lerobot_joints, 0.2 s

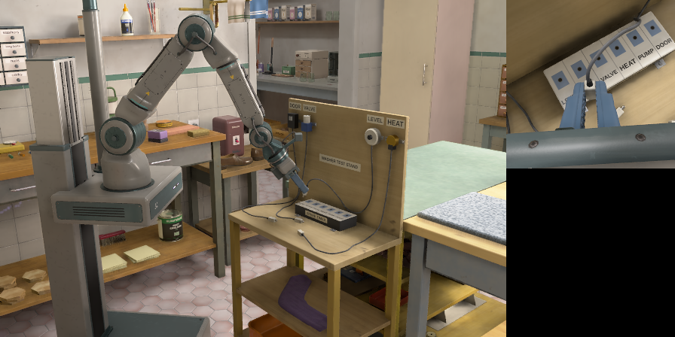R joints -1 34 10 123 -2 -13 -12, 598 101 98, 57 17 -81, 34 -94 4, 11. Torso joints 442. Base. Camera 709 -1479 615, -16 95 -27, 99 16 -2
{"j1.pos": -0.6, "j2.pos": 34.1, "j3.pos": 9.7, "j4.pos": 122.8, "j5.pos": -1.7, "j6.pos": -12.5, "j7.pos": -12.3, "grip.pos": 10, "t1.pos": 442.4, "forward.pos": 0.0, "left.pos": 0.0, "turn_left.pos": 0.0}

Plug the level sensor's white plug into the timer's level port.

{"j1.pos": 14.4, "j2.pos": 37.8, "j3.pos": 23.8, "j4.pos": 123.9, "j5.pos": -17.5, "j6.pos": -17.3, "j7.pos": -14.0, "grip.pos": 0, "t1.pos": 442.4, "forward.pos": 0.0, "left.pos": 0.0, "turn_left.pos": 0.0}
